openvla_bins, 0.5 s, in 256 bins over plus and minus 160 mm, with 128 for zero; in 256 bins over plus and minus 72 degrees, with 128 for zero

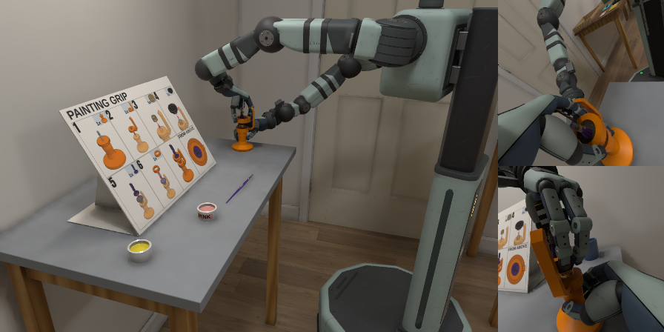R -21 -101 1288, -35 71 -61, -93 -20 31, 23, tips 15 22 105, 18 58 105, 4 57 106, -8 56 102. L -21 -163 1256, 11 95 28, -75 27 -60, 50, tips 14 -7 105, 20 -69 105, 5 -70 105, -8 -35 48. Base. Camera 1258, 0 -92 -40

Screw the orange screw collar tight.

128 128 128 128 128 128 28 128 128 128 128 128 128 128 128 128 128 128 128 128 128 129 128 88 110 184 127 133 128 129 123 128 128 123 129 128 128 128 128 128 128
